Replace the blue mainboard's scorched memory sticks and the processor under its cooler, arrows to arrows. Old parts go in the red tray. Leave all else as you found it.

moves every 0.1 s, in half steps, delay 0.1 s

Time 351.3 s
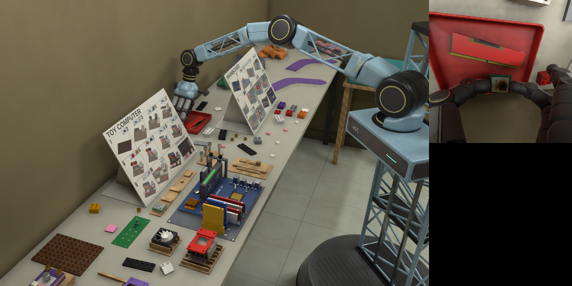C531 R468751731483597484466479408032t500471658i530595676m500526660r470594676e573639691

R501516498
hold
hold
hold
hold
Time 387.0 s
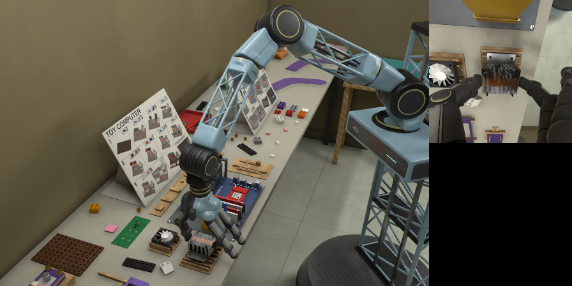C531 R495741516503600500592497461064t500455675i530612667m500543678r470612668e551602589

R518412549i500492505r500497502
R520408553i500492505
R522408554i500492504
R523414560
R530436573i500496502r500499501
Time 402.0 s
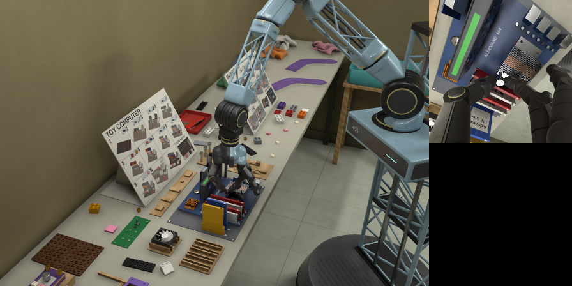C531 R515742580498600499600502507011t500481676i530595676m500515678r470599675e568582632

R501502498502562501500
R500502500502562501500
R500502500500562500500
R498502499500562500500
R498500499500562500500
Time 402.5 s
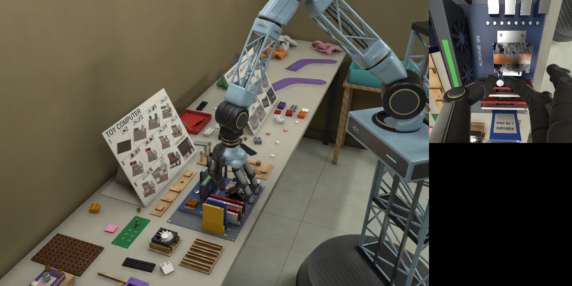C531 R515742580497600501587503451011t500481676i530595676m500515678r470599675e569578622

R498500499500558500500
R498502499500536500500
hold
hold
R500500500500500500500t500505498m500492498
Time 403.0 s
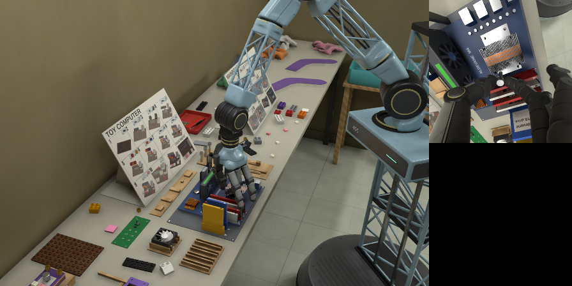C531 R515742579498600502566503425011t500482676i530595676m500515678r470599675e569577615

Rt500502499m500497499
Rt500499500m500500499
Rm500501500
Rt500499500
R500498500t500499500m500501500
R500494500t500497500m500503500
R500488500t500496500m500504500
R500478500t500497500i500506497r500505497
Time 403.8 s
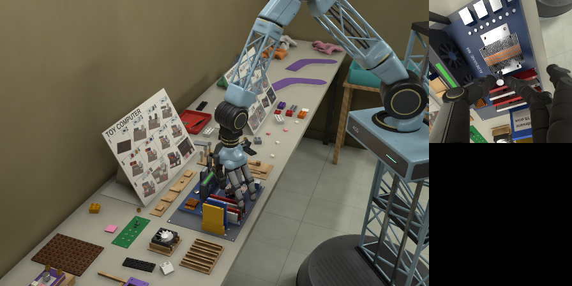C531 R515741579498600502566503425017t500478676i530595676m500519678r470599675e570576616

R499468504i500516492r500514491
R493454522500496500500i500517491m500501500r500515491
R485446544500490500500i500516490m500501500r500515489
R474448568498488499500i500514490r500512490
R470460583500486497500i500511491r500509492
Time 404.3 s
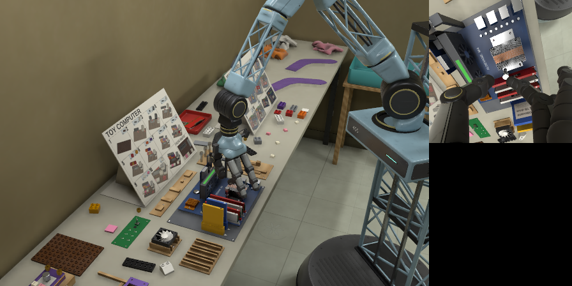C531 R512730586497600502569503428022t500476676i530615665m500522678r470616664e577570624

R470476590500482497500i500507494r500506495
R467490593500482500500
R468498596500482500500i500502498r500502499
R466500595500482500500
R466500595500482500500i500501499
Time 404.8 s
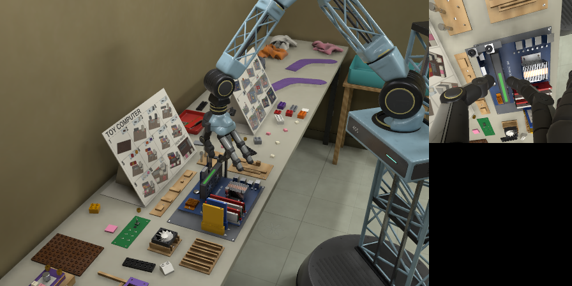C531 R505725608499600501579502439023t500476676i530624658m500522678r470625657e580573639

R466502595501484498500
R466506595501484498500
R467514590500482500500
R471532586500484500500
R474550578500486500500
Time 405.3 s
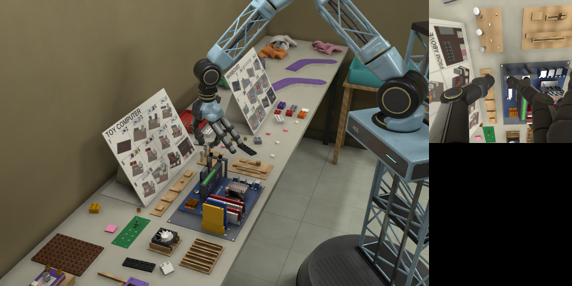C531 R495727636500600500589500454023t500476676i530625657m500522678r470625657e579583658

R479562562500490500500
R486562542500492500500
R493546520
R498526506
R500508500
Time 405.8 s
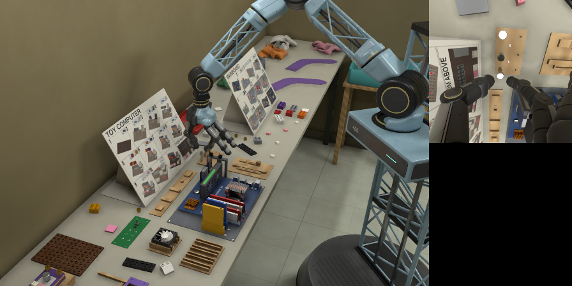C531 R491741648501600499592499461023t500476676i530625657m500522678r470625657e575594665

hold
hold
R501510498
R501520498
R500524500
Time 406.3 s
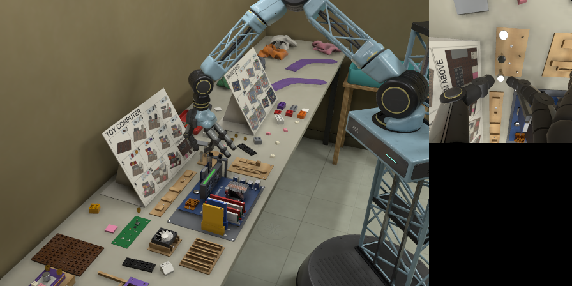C531 R491744648501600500592500461023t500476676i530625657m500522678r470625657e573596665

R500520500
R500512500
hold
hold
hold
Rt500504500m500496500
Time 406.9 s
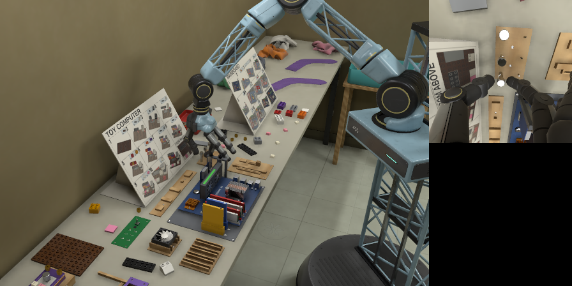C531 R491747649500600500592500461023t500476676i530625657m500522678r470625657e572597665

Rt500505500m500495500
Rt500505500m500495500
Rt500505500m500495500
Rt500505500m500495500
Rt500502499m500496498
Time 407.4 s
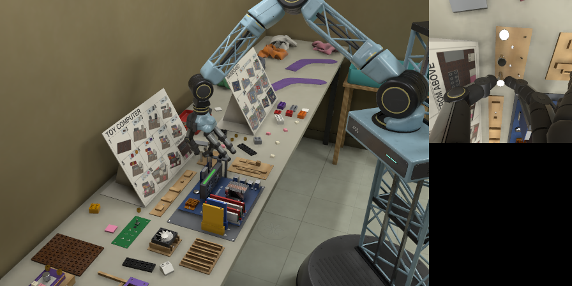C531 R491747649500600500592500461012t500481676i530625657m500517679r470625657e572597665

Rt500504498i500496504m500492496r500497502
Rt500506497i500493506m500488495r500493506
Rt500507497i500493506r500493506
R501498498t500507497i500492506r500492506
Ri500492506m500488496r500492506
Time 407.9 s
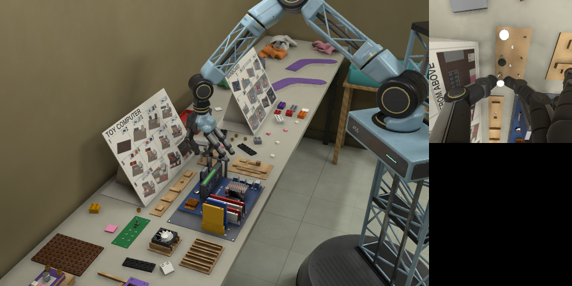C531 R491747649500600500592500461011t500482675i530617663m500516678r470617664e572597665

Ri500492506r500492506
R500498500i500492505r500492505
R500492500i500492505r500492505
R500482500i500493504r500493504
R500474500i500493504r500493504
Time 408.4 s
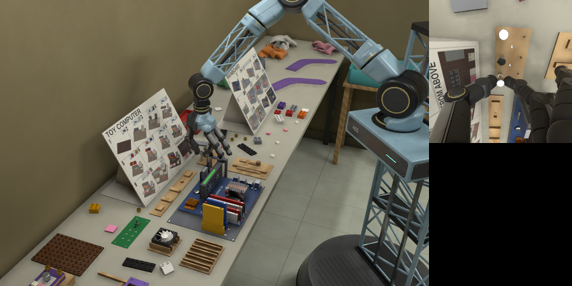C531 R491745648500600500592500461011t500482675i530605672m500516678r470605672e573596665

R504460491502498501500
R515442476500494500500i500495502m500488495r500495502e528460493
R527428460500490500500e538448489
R532420454500488500500i500497501r500497501
R536426442500486500500i500497501r500497501
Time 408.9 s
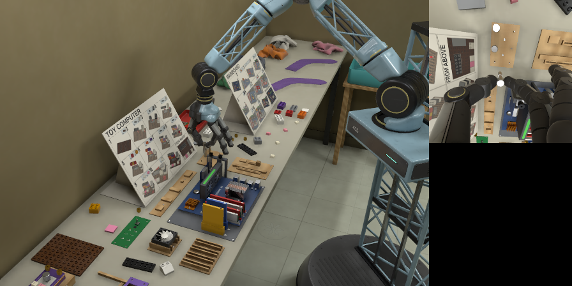C531 R496729641499600501594501467011t500482675i530597675m500516678r470597675e581584661

R545438431498484499500
R551458423500480497500
R554478418500480497500
R555498414498480499500
R554514415498480499500
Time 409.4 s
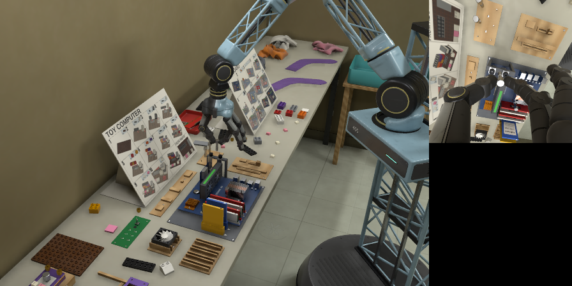C531 R509720620500600501599501484011t500482675i530595676m500516678r470595676e588572652

R553532420498480499500
R547550425500480500500
R544558435500484500500
R537560445498488499500
R525550464498492499500
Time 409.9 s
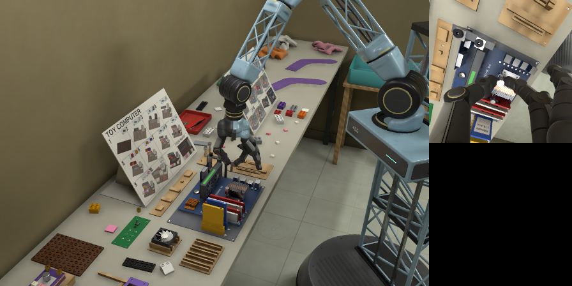C531 R521731602500600501600500499011t500482675i530595676m500516678r470595676e583572645

R512534484
R502516497500498500500
hold
hold
hold
hold
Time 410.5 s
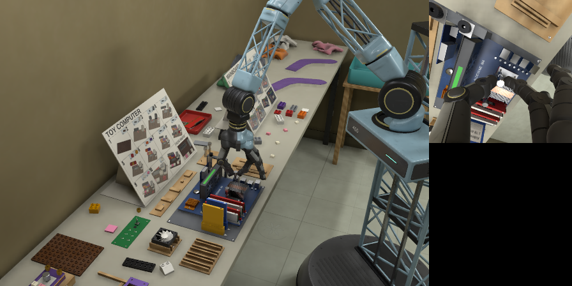C531 R523737599500600500600500502011t500482675i530595676m500516678r470595676e578576642

R500504503500500497500
R500510503501500496500
R502512501501500496500
R501510498
R500510500
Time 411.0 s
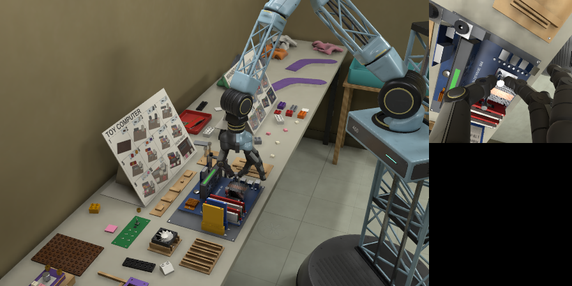C531 R523739599503600501600497502011t500482675i530595676m500516678r470595676e576578642

R499512502
R500510500
R500506500
hold
hold
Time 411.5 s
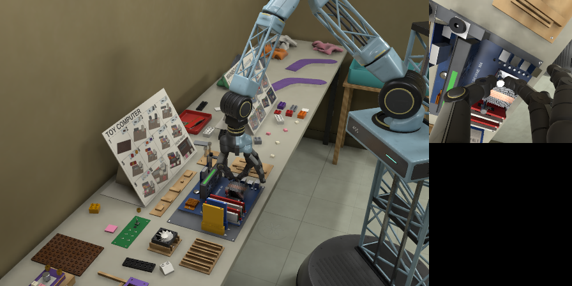C531 R523742599503600501600497502011t500482675i530595676m500516678r470595676e574580642

R502500501500528500500
R502500501500554500500
R500500500500564500500
R500500500500566500500
R500500500500566500500
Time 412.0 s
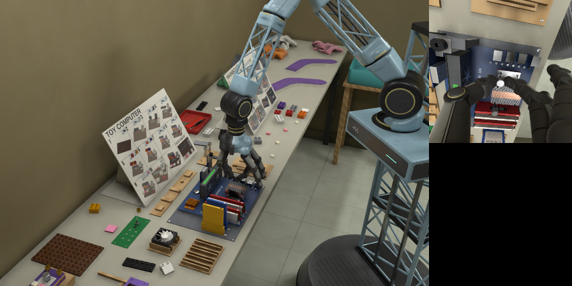C531 R523742599503600499594497465011t500482675i530595676m500516678r470595676e575578638

R500500500500566500500
R500500500500564500500
R499500502500558500500
R499500502500536500500
hold
